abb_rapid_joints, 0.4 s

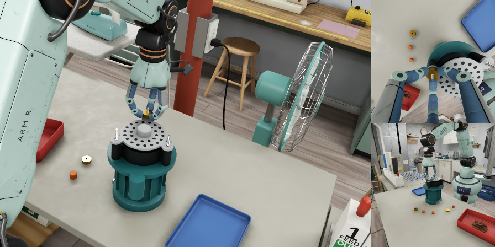R joints 20 20 90 4 61 169, 475 -171 214, 0 0 -100, -98 17 0, 20, tips 0 -19 146, 15 9 146, -16 9 147. Torso joints 248. Base. Camera -286 -227 733, 82 -4 -58, 4 -99 13
MoveAbsJ [19.8,20.3,90.4,3.5,60.5,168.7], vmax, fine, tool0;
g_MoveTo 20.3;
Set_thumb [0.0,-19.0,146.1];
Set_index [15.2,8.8,146.4];
Set_middle [-15.6,8.6,146.7];
Set_torso [248.5];
Set_base [0.0,0.0,0.0];

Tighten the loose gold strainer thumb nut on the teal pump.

MoveAbsJ [19.7,20.4,90.2,3.6,60.7,160.5], vmax, fine, tool0;
g_MoveTo 19.4;
Set_thumb [0.0,-20.1,146.1];
Set_index [16.3,8.9,146.4];
Set_middle [-16.7,8.6,146.7];
Set_base [0.0,0.1,0.0];
